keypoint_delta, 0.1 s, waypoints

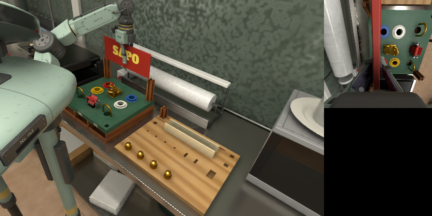R -130 438 965, 1 100 0, -61 0 -79, 5. Base. Camera 704, 6 59 80, 99 -11 0

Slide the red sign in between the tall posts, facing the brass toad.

R491513514494499496500499504 B500500500
